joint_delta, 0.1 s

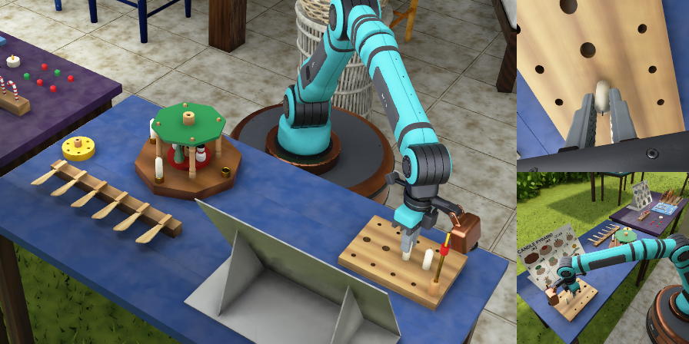R joints -44 30 71 0 78 -37, 697 614 66, 0 0 -100, -99 16 0, 16. Camera 1942 958 1230, -67 -40 -62, -54 84 5

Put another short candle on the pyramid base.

R500498489500513500484
